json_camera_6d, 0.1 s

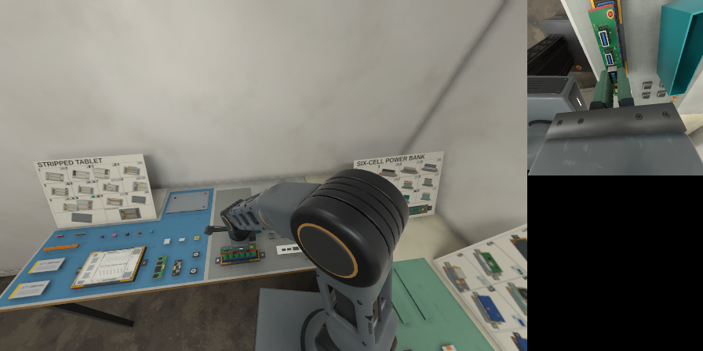R -75 248 618, -1 73 69, -12 -68 72, 11. Base. Camera 1531, 0 -73 -69
{"arm": {"position": [-0.075, 0.248, 0.618], "rotation": [-0.993, 0.074, -0.090, -0.117, -0.683, 0.721], "gripper": 0.011}, "base": [0.000, 0.000, 0.000]}

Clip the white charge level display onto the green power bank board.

{"arm": {"position": [-0.074, 0.255, 0.625], "rotation": [-0.993, 0.075, -0.090, -0.117, -0.683, 0.721], "gripper": 0.000}, "base": [0.000, 0.000, 0.000]}
